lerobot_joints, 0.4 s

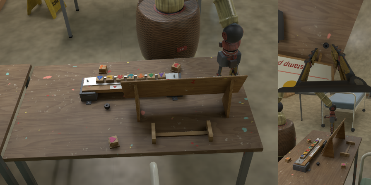R joints -2 15 52 71 0 42 8, 619 24 71, 0 0 -100, 9 100 0, 50. Torso joints 255. Base. Camera 1591 -682 1160, -69 20 -70, 34 94 -7
{"j1.pos": -2.3, "j2.pos": 14.9, "j3.pos": 52.0, "j4.pos": 71.4, "j5.pos": -0.2, "j6.pos": 41.6, "j7.pos": 7.6, "grip.pos": 38, "t1.pos": 255.4, "forward.pos": 0.0, "left.pos": 0.0, "turn_left.pos": 0.0}

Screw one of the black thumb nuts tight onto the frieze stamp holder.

{"j1.pos": -3.1, "j2.pos": 17.0, "j3.pos": 53.4, "j4.pos": 71.2, "j5.pos": -0.3, "j6.pos": 38.5, "j7.pos": 8.5, "grip.pos": 27, "t1.pos": 255.4, "forward.pos": 0.1, "left.pos": -0.2, "turn_left.pos": 0.0}
